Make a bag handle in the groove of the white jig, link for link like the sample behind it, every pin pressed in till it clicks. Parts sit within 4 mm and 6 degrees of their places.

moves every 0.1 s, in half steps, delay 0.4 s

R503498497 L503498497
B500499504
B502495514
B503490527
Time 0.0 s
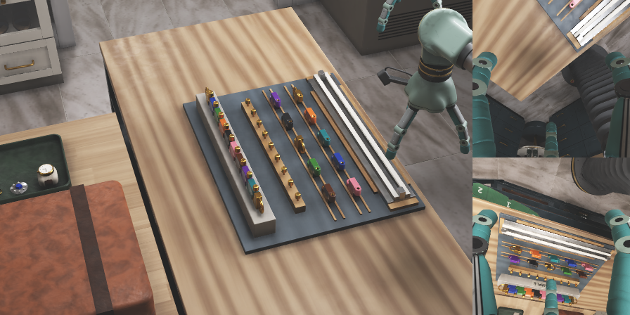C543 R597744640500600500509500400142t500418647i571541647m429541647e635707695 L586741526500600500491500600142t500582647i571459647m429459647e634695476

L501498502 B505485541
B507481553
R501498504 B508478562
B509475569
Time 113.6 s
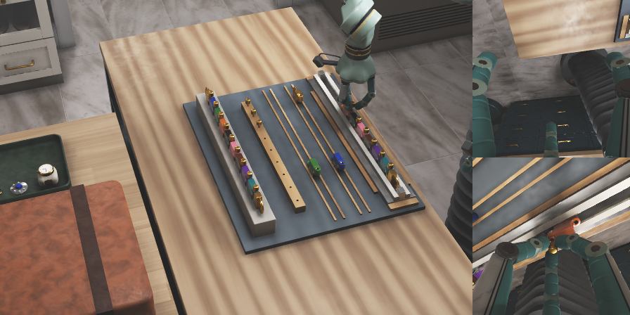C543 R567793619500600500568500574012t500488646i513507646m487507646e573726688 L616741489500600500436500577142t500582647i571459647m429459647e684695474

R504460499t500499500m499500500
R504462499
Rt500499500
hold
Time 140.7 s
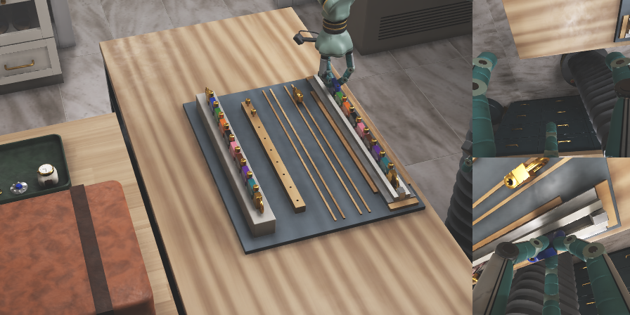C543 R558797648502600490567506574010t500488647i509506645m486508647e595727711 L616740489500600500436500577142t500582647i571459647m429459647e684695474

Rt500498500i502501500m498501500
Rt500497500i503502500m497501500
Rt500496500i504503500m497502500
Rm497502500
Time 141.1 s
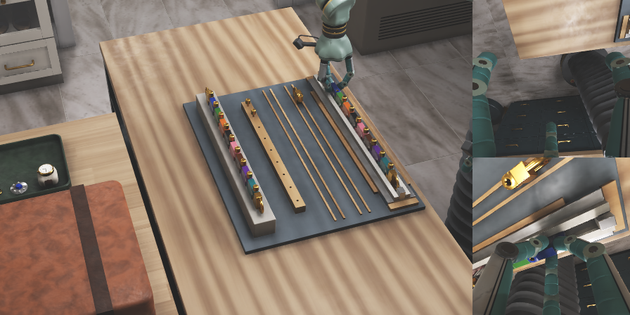C543 R558800647502599490567506574012t500487647i510506645m485509647e595727711 L616741489500600500436500577142t500582647i571459647m429459647e684695474

Ri504502501m500501500
R503494500t500497500i505503502
R503476500i506503502m501499499
R503452500t500500499m501498500e503504500
R496422495i501500501e496502495
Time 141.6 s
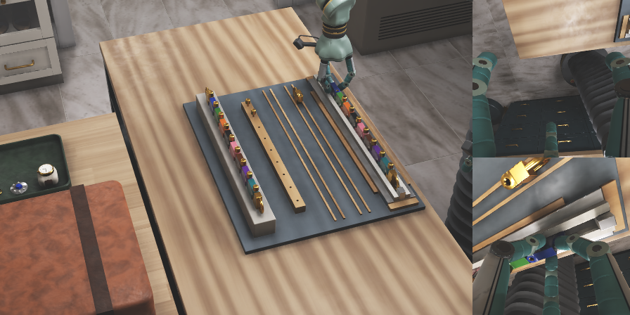C543 R558800647502599490567506574020t500482647i512508644m482511647e595727711 L616741489500600500436500577142t500582647i571459647m429459647e684695474

R484408490503500500500e481498484
R450426472506502500500i498499500e448492458
R414462456508502501500
R386498445508500501500
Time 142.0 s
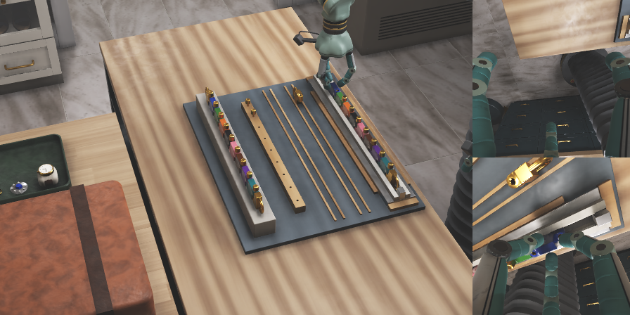C543 R558796647502599490567506574024t500481647i518510646m483510647e596727711 L616741489500600500436500577142t500582647i571459647m429459647e684695474

R377516440507500502500
R377524440508500503500
R378528442508502503500
R381528442508502503500e422500382
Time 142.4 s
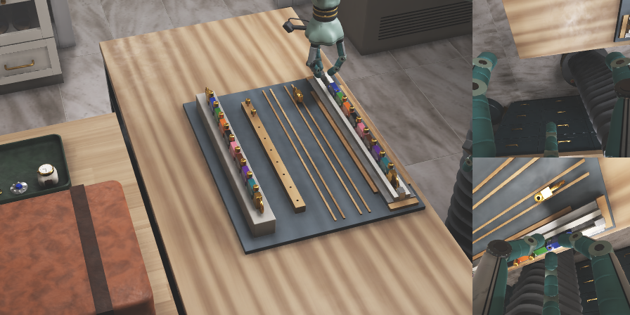C543 R548785642502600493567504574022t500481646i516510646m483509647e589726706 L616740489500600500436500577142t500582647i571459647m429459647e684695474

R386526445507500505500e429502379
R403520452504500505500e445502391
R426514466
R457508481
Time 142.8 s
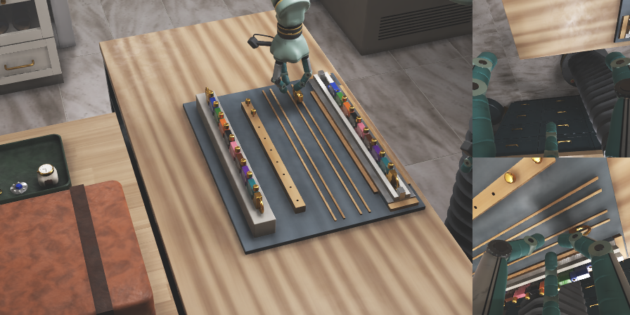C543 R526790632502600497567501574022t500481646i516509646m483509647e574726689 L616741489500600500436500577142t500582647i571459647m429459647e684695474

hold
hold
hold
hold
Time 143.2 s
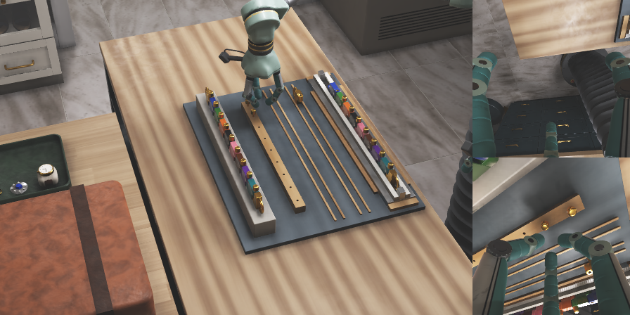C543 R510794624501600500568500574022t500481646i516509646m483509647e564726671 L616741489500600500436500577142t500582647i571459647m429459647e684695474

R503496497
R499502496
R492512497
R489524496
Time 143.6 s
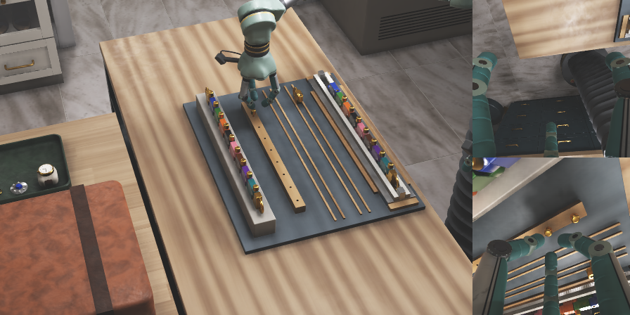C543 R508794624500600500568500574022t500481646i516509646m483509647e563726669 L616740489500600500436500577142t500582647i571459647m429459647e684695474

R493530498
R499528498
R502518499
R503508500
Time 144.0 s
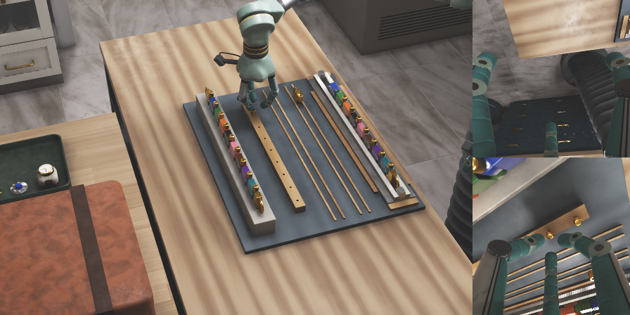C543 R507796624500600500567500574022t500481646i516509646m483509647e563726668 L616741489500600500436500577142t500582647i571459647m429459647e684695474

hold
hold
hold
Rt500504500i496498500m505497499
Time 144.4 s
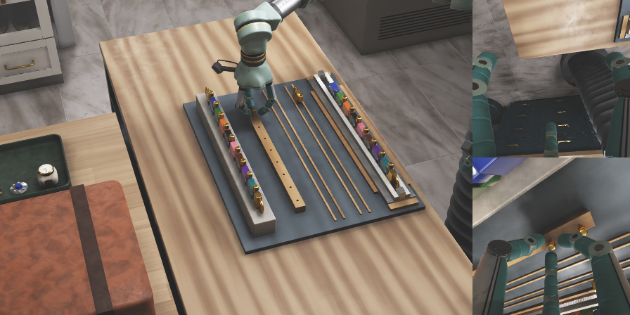C543 R506800623500600500568500574022t500481646i516509646m483509647e562729666 L616741489500600500436500577142t500582647i571459647m429459647e684695474

hold
Rt500504500i496497500m505498500
Rt500504500i496497500m504498500
Rt500504500i496497500m504498500
Rt500504500i498499500m504497500
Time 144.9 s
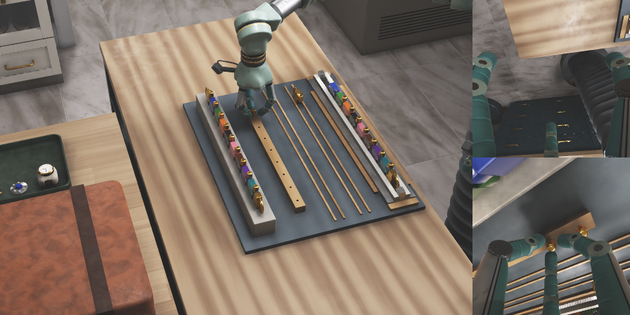C543 R506801623500600500568500574017t500483646i514509647m486508647e562729666 L616740489500600500436500577142t500582647i571459647m429459647e684695474

Rt500503498i495497497m505497497
R504498499t500507496i490494494m510494494
Rt500510494i486492491m514492491
Rm513493492
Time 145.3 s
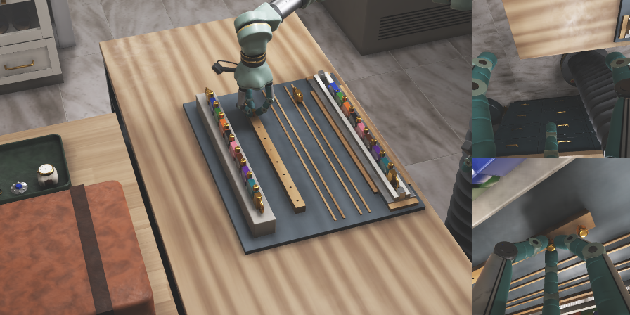C543 R506801623500600500568500574010t500487647i511506647m489506647e562729666 L616740489500600500436500577142t500582647i571459647m429459647e684695474

R503488500
R503472500
R503456500
R504442499
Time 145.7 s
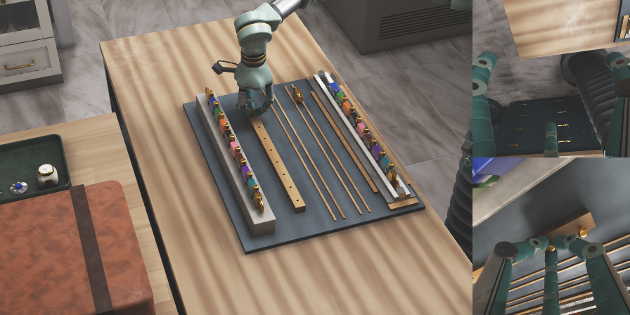C543 R506801623500600500568500574007t500488646i510506646m491506646e562729666 L616741489500600500436500577142t500582647i571459647m429459647e684695474

R522444504
R551454514
R583468526
R608474533
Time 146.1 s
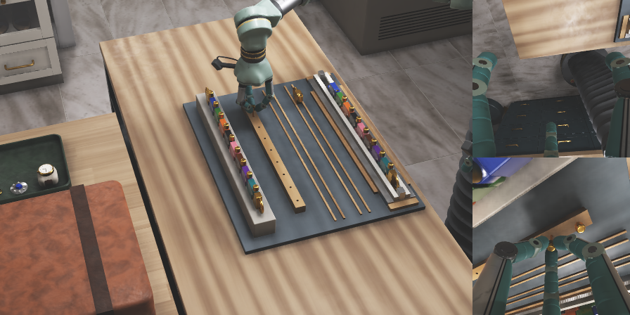C543 R506797623500600500568500574007t500488646i510506646m491506646e562728666 L616741489500600500436500577142t500582647i571459647m429459647e684695474

R621476536
R626478536
R628480535
R628480535
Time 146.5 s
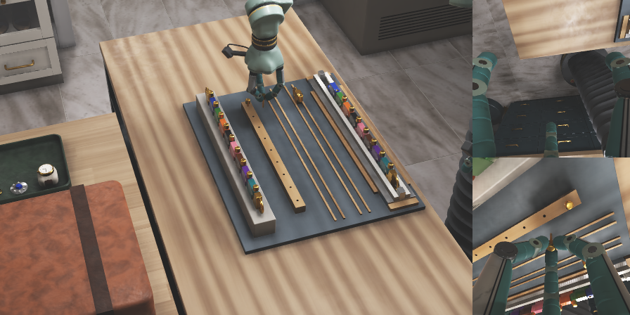C543 R515790626500600500567500574007t500488646i510506646m491506646e565724673 L616741489500600500436500577142t500582647i571459647m429459647e684695474

R625480535
R622482534
R608488530
R588494525
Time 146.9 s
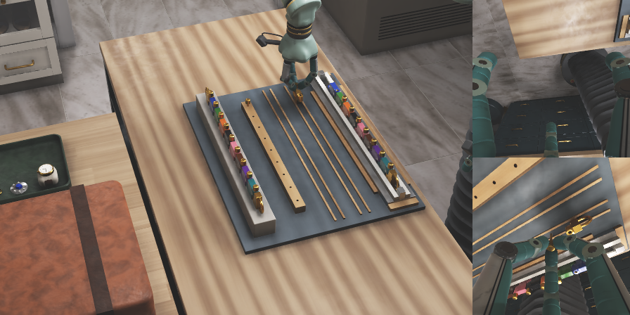C543 R536786632499600500568501574007t500488646i510506646m491506646e574724689 L616740489500600500436500577142t500582647i571459647m429459647e684695474

R558498516
R531500508
hold
hold
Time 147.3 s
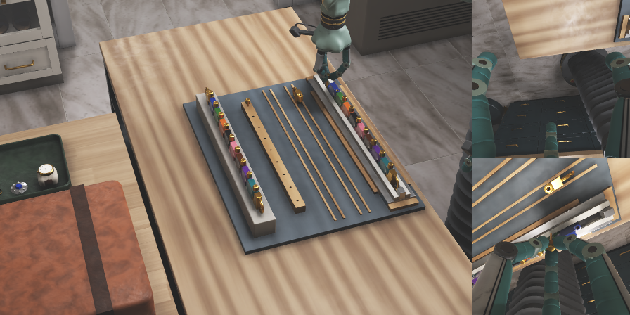C543 R555784638499600499568501574007t500488646i510506646m491506646e584725701 L616740489500600500436500577142t500582647i571459647m429459647e684695474

Rm512492492
hold
R504498502t500511494i485491490m514490490
R504508502t500516491i479488485m521487485
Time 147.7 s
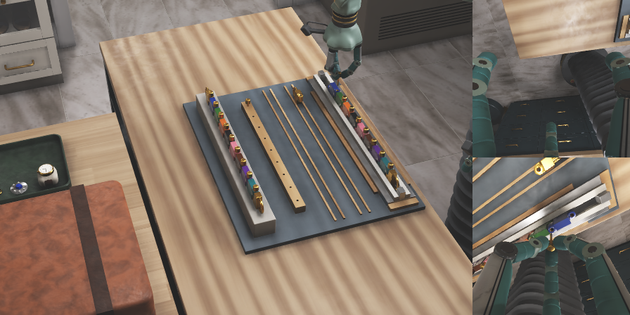C543 R560785639500600500568500574007t500488646i510506646m491506646e588726705 L616741489500600500436500577142t500582647i571459647m429459647e684695474

R504520502t500517490i478488484m521487484
R504530502
R503534500
R503532500
